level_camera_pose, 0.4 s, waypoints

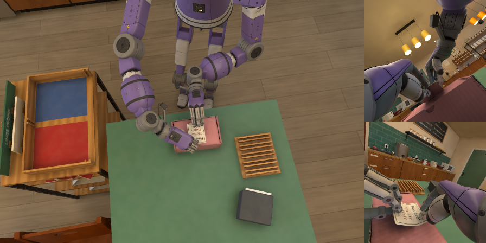R 21 1079 299, 45 89 4, 74 -34 -58, 2, tips 17 39 124, 21 56 126, 4 56 125, -13 57 122. L 30 1069 372, 8 50 -86, 0 87 50, 0, tips 15 -41 124, 21 -53 125, 4 -52 125, -12 -49 120. Base. Camera 2005, -2 94 34, 100 2 0
R505770325545589504574466442002t500500500i500500500m500500500r500500500 L507767343508550414500587550000t500500500i500500500m500500500r500500500 B500500500

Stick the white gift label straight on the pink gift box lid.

R506768325545589504574466442004t497498501 L507767343508550414500586550000t500491497i500505498m501503499
